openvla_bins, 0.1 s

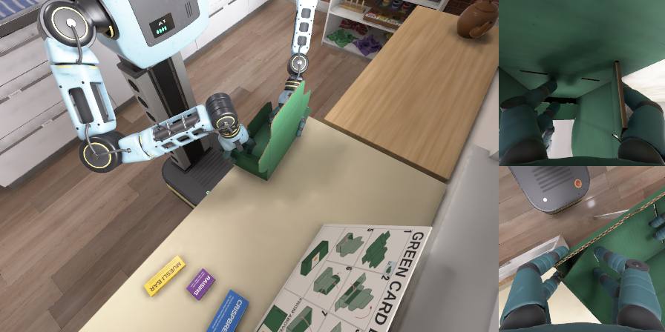R -31 -50 796, 16 37 91, 87 -49 4, 36, tips 19 -27 132, 19 25 131, -19 24 133, -19 -32 133. L 126 -125 864, -17 97 17, 97 19 -17, 76, tips 19 50 130, 19 -42 130, -19 -42 131, -19 46 131. Base. Camera 1443, -5 -53 -85

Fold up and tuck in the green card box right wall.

128 128 128 128 128 128 77 128 128 128 128 128 128 128 128 127 128 130 127 128 128 128 128 128 128 168 128 128 128 128 128 128 128 128 128 128 128 128 128 128 128
